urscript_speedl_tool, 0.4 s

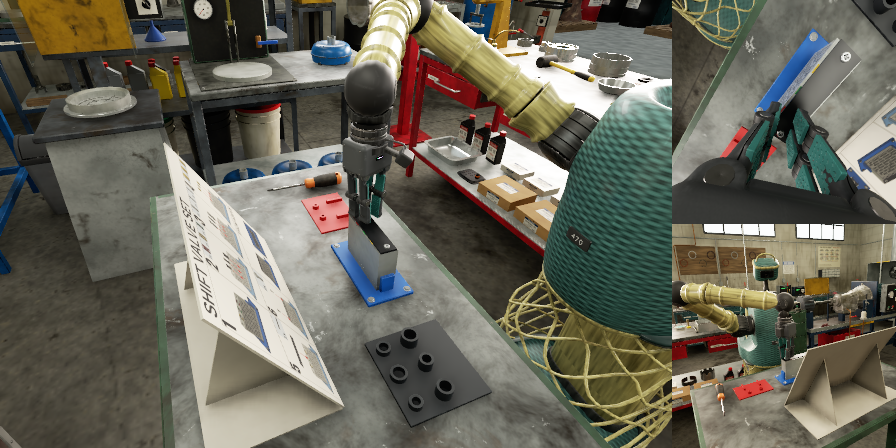R 61 431 647, 1 100 -1, -73 0 -68, 20. Camera 554, 0 59 81, 100 -1 0

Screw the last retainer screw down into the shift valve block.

speedl(in_tool([-0.011, -0.026, 0.001, 0.04, 0.00, -2.03]), a=5)
rq_move(210)
